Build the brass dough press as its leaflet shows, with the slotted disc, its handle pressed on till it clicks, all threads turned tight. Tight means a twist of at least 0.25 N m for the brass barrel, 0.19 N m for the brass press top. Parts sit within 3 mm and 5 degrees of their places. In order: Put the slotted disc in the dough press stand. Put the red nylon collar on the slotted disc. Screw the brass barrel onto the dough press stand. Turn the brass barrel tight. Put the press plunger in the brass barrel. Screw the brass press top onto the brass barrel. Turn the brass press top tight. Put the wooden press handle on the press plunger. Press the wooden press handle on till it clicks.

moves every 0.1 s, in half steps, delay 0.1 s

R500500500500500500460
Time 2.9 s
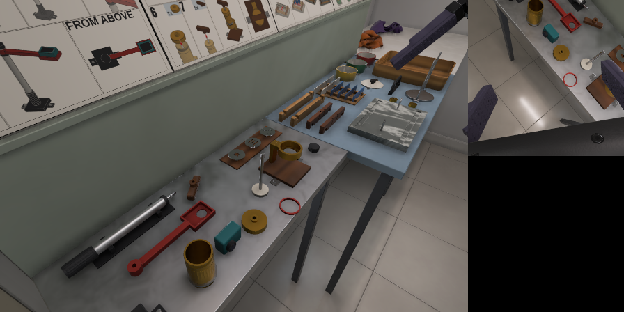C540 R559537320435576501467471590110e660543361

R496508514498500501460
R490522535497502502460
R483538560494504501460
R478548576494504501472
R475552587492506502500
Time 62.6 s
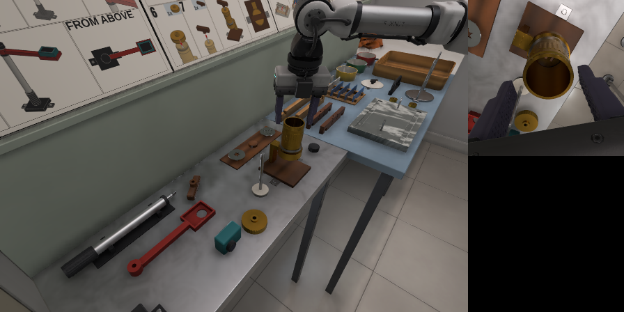C540 R537583382498600507600502501065e627532365

R475490463530476509500e506510503
R474498462530476509500e506518506
R473502460530476509500e501516506
R472502458530474509500e501502502
R474502457531474510500e498502501
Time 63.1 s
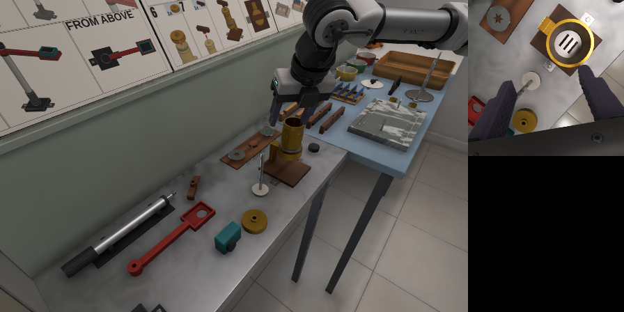C540 R530581373487594530597506523065e628535366

R474502457530474509500e492518507
R473504460530476509500e490520508
R473508460530476509500
R475516463531476510500
R480526468530476509500
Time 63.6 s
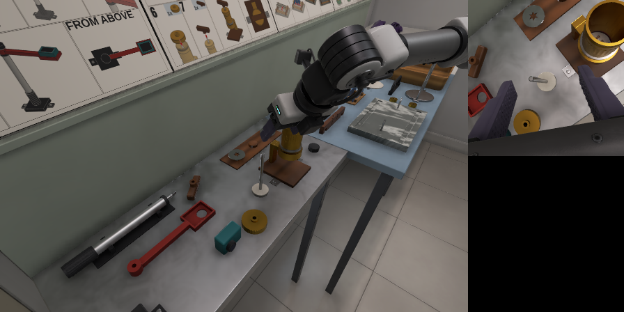C540 R524582362470582549589505546065e626537366

R485536481528476510500
R489538492525478509500
R496526497516486505500
hold
R500500500
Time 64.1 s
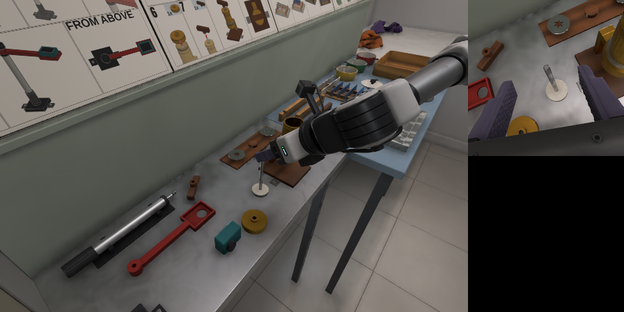C540 R521589359456568558580500560065e627539367

hold
hold
R494518510500500500465
R488538520499502498500
R482550529
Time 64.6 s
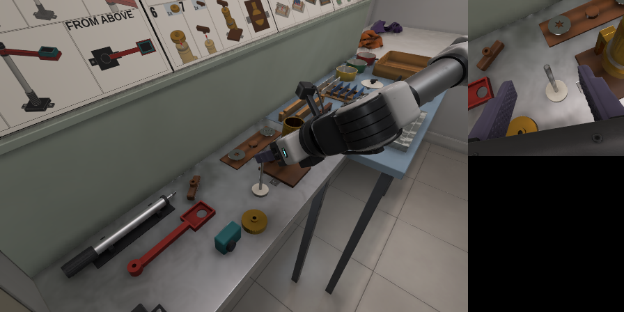C540 R520591360456568558580500560065e626541368

R478546530
R482536529
R485524522
R492512511
R497504504
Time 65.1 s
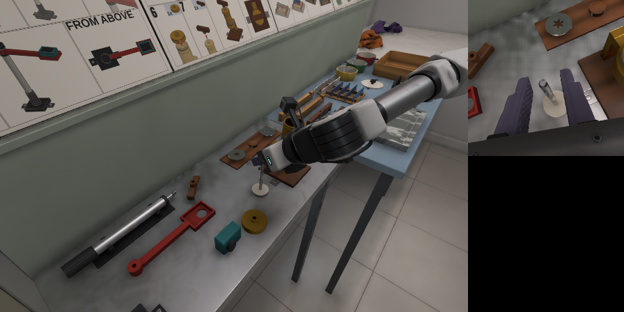C540 R516601366457569558580500560030e623546369

R500500500
hold
hold
R500500500500500500470
hold
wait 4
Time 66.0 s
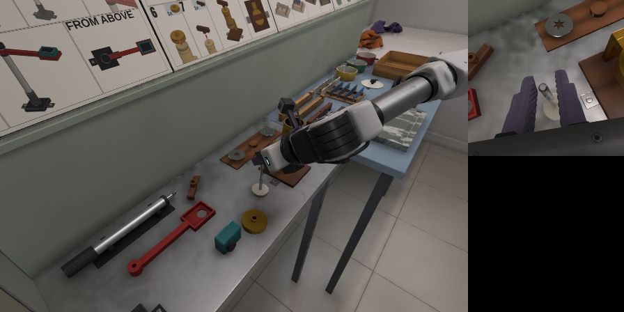C540 R516601367457569558580500560008e623546369

hold
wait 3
R500486500
R500468500
R503444501500498500500
R504428503
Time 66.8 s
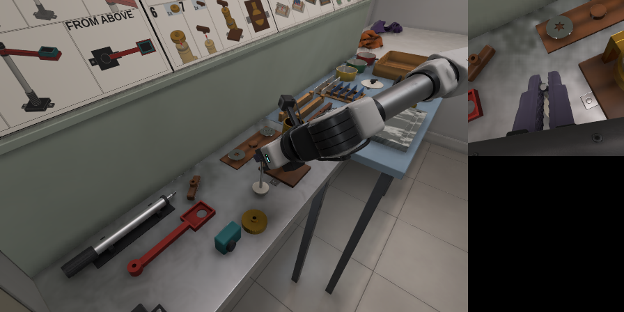C540 R516597367457569558580500560007e624543368

R512412509500498500500
R519402517500496500500
R526398522e547476490
R528398526500496500500e541496496
R527406524500496500500e537498496
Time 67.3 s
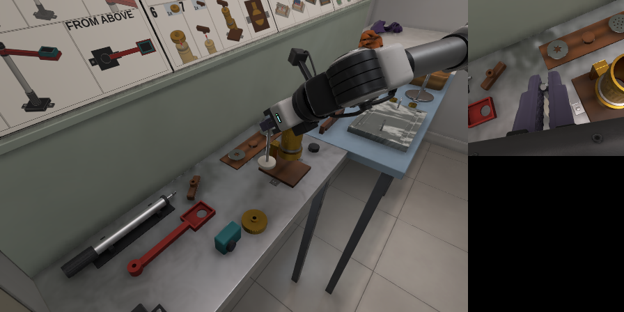C540 R520574370455569557578500562007e633536366

R524414523
R519430517501498502500
R514448513501498502500
R507472508
hold
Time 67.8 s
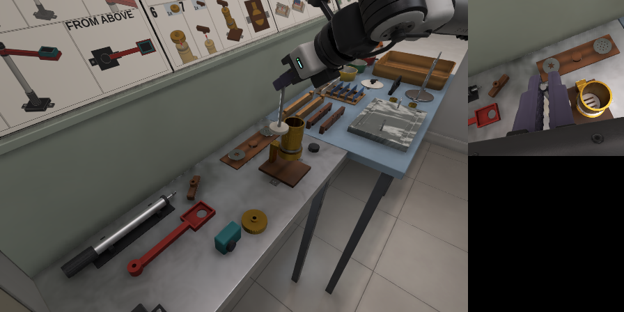C540 R525556375454569555577500564007e638534364

R500500500
hold
hold
R517502518
R536504535
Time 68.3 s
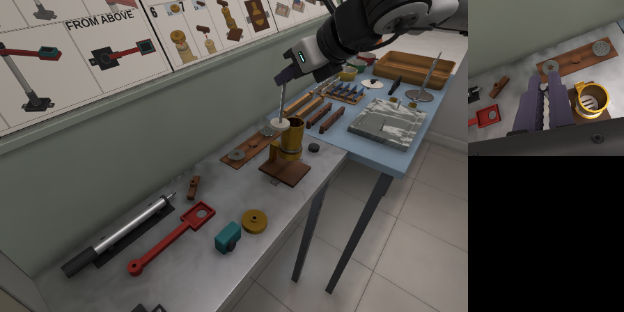C540 R525556375453569556577500564007e639534364

R549506551
R549508551
R537516539
R523522521
R509524509
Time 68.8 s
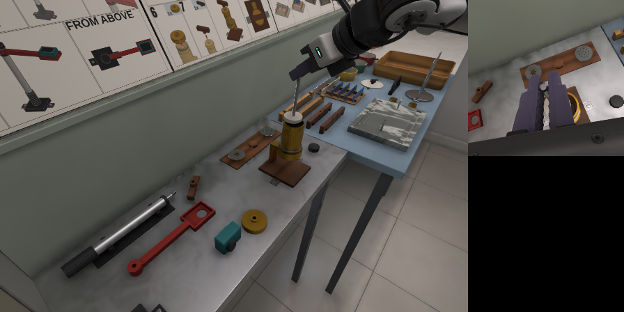C540 R535558386453569555577500564007e650540363

R504520503
R500512500
hold
R500500500499500498500
hold
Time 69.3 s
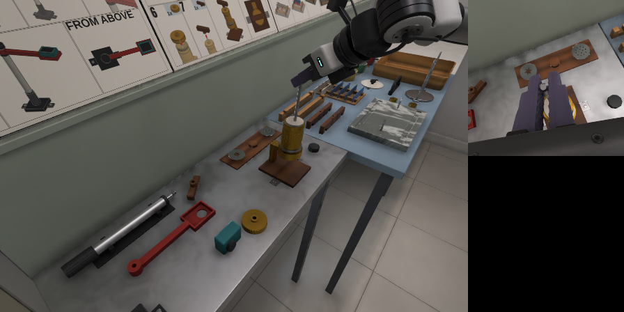C540 R536562387453569556577500564007e651541364

hold
R502522499
R502546499
R501566502
R501568502
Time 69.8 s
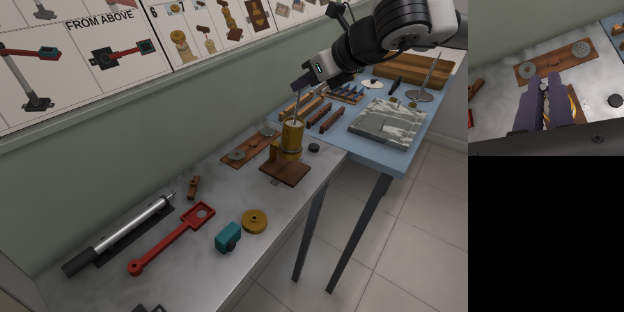C540 R536567387453569555577500564007e652545364

R503566501
R502558499
R503544501
R503528501
R502514499
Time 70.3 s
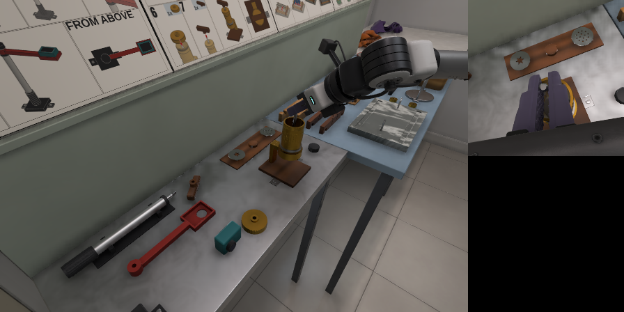C540 R536582387453569555577501564007e653552365

hold
hold
R503502501501500497529
hold
hold
hold
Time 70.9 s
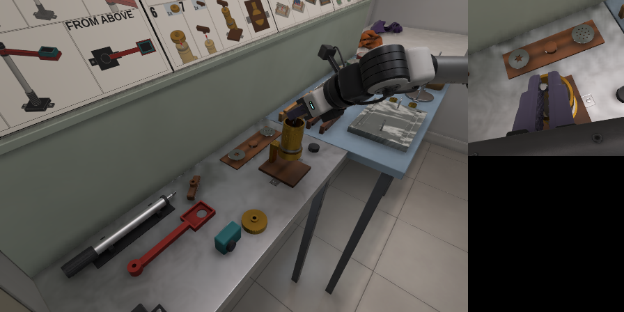C540 R536583386453569555577500564020e653552365

hold
hold
hold
hold
R509478488500500500538
R518458471500498500500
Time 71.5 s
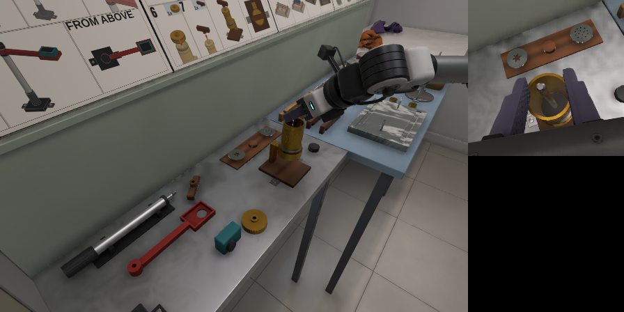C540 R536583386454569555577500564036e653551365

R517448452499492494500
R504458441495482487500
R480480435491476480500
R461504435489472476500
R448520435491470475500
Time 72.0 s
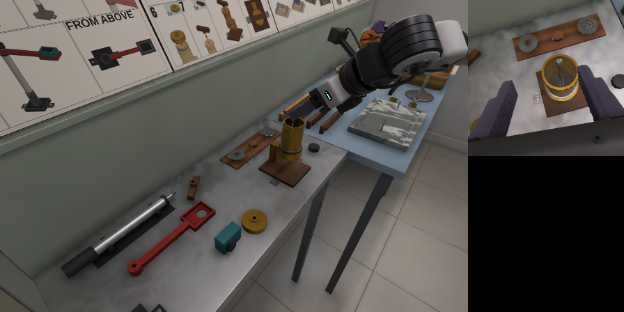C540 R537574373455576547568495574074e649543365

R447524438491470475500
R450524439492470477500
R450524439490470478500
R451530440489470476500
R452534442491470475500
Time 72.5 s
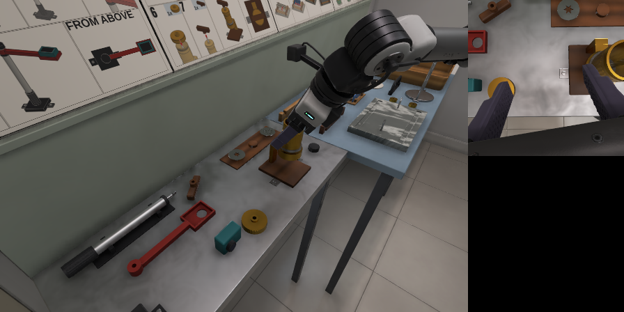C540 R524580358462588529544490589074e630541367

R456540445491470475500
R459546447492470477500
R465556453490470478500
R471564461489470476500
R478570469491470475500
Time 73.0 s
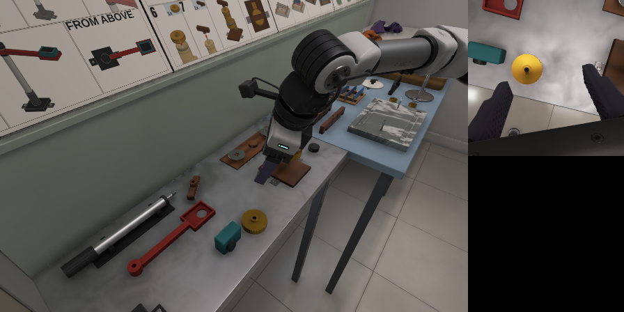C540 R514592344476596514517490598074e612544368

R484574475492470477500
R492576482492472477500
R498576488492472477500
R502568495491476480500
R503554498493480483500
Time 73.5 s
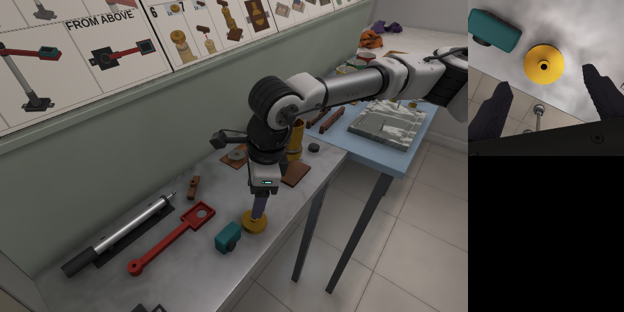C540 R512610339494600503490497599074e600553367

R503530501497488490500
R502512499
hold
hold
hold
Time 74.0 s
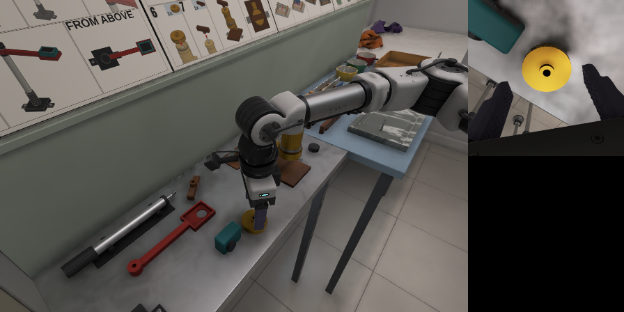C540 R512616339500600500482500598074e598555367

R500524500
R501548502
R501556502
R501544502
R500524500
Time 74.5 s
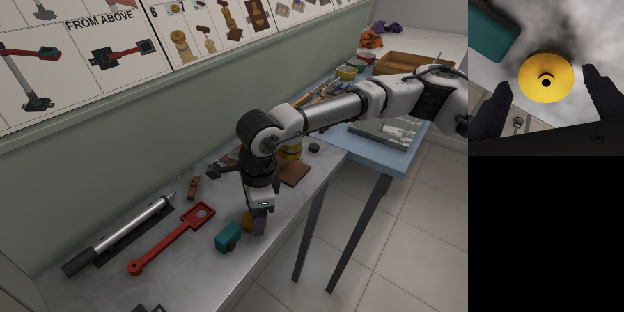C540 R512624339500600500483500598074e598559367

R500508500
hold
hold
R500500500500500500460
R500500500500500500460
R500500500500500500460
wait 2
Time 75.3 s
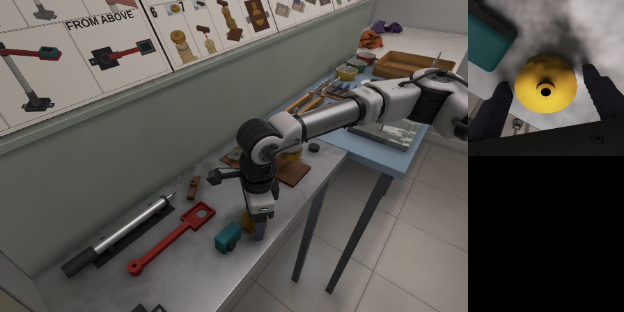C540 R512626339500600500483500598066e598560367

R500500500500500500460
R500500500500500500490
R500500500500500500490
R500500500500500500490
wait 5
R500484500
R500466500
R501440502500498500500
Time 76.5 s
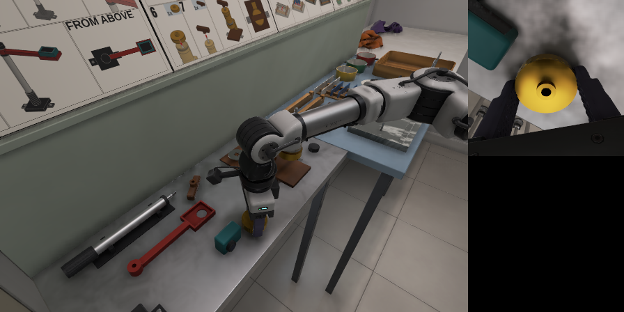C540 R512623339500600500483500598058e598558367

R504420503500494500500
R507402508500490500500
R510392515500486500500
R515388526500486500500
R522392536500486500500
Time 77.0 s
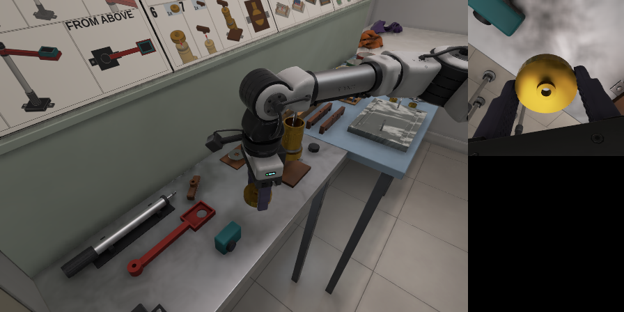C540 R514600342500600500474500597058e602547366

R529400548500486500500
R536410560500484500500
R541422573500484500500
R548436583499486498500
R553452592499486498500
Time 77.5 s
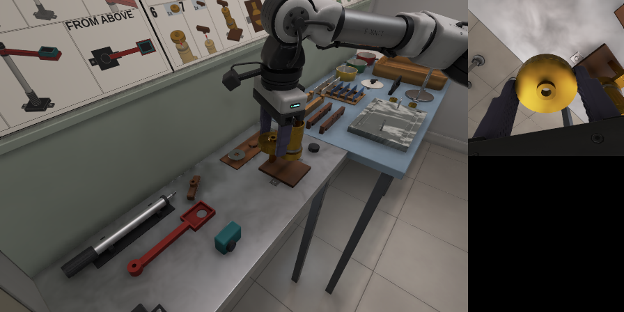C540 R523578358500600499462500592058e612539366

R555464595500486500500
R553476592502486499500
R549486585502488499500
R541494569502490499500e528496501
R529496552500494500500e525486495
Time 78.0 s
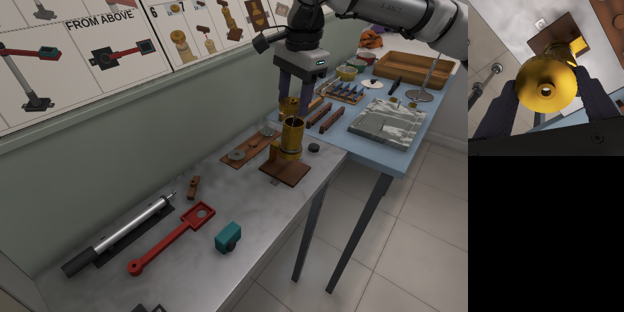C540 R535572380500600499452501588058e622539367

R516498528e513484495
Re507490496
hold
hold
R500516500
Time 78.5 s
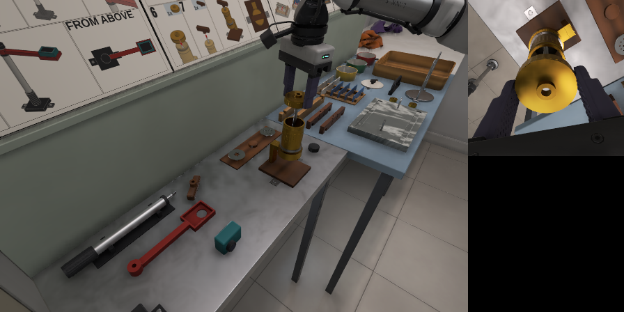C540 R537572384500600499451501587058e623536366

R501534502503498501500
R501548502
R501546502
R500542500
R501538502
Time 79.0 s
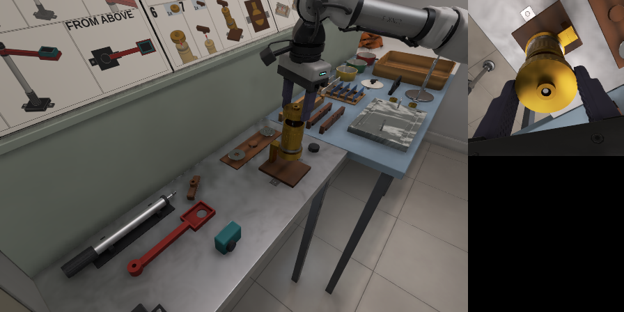C540 R537583384500600500450500586058e625541368

R500530500
R500522500
hold
R500510500
hold
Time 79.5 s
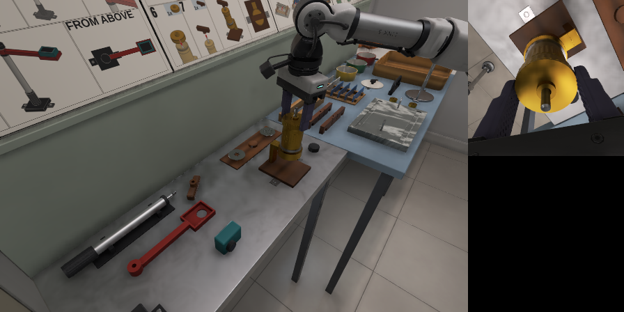C540 R538587384500600500450500586058e626543368

hold
R498502501500544500500
R499502503500588500500
R499502503500612500500
R499502503500612500500
R499502503501612502500
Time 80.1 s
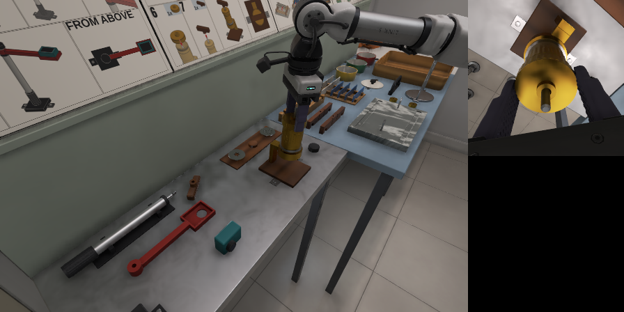C540 R538587384500600500505500600058e626540367

R499502503501612502500
R499502503501612502500
R501502502498612501500
R501502502499612503500
R500502500501612502500e499496498
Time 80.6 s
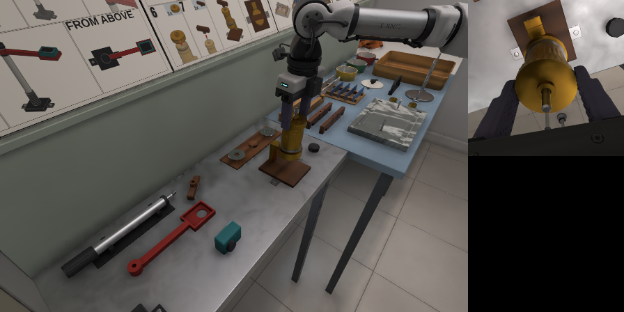C540 R538587384501600500585499552058e626534365

R500502500500612500500e499508503
R500502500498612501500
R500502500499612503500e501492497
R500502500501612502500e501506502
R500502500501612502500
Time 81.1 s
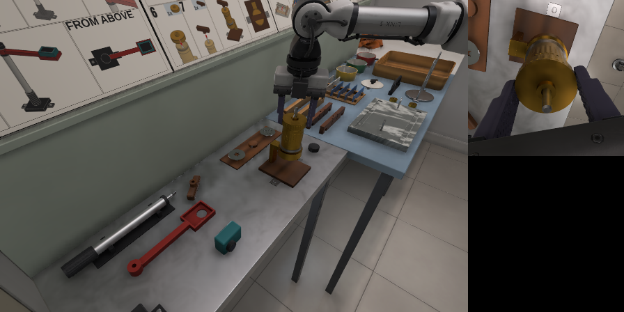C540 R538587384502600500591498459058e626534365

R500502500501610502500
R500502500501610502500
R498502501501604502500
R498502501501570502500
hold
